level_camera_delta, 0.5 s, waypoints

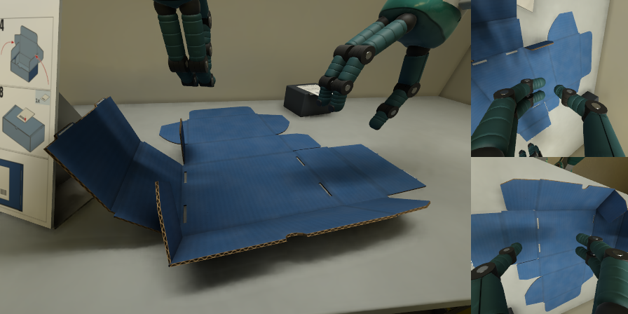R 168 86 240, -36 92 -13, -89 -39 -24, 86, tips 0 -53 146, 12 49 147, -12 50 147. L -46 43 281, 5 88 47, 9 -47 88, 13, tips 0 16 145, 12 -14 146, -12 -14 146. Base. Head -7 35. Camera 1043, 0 57 82, 100 0 0

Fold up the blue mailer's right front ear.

R587524415481490562501t500500499i500502500m500502500 L524583495500500500501t500500500i500499501m500499501 B500500500
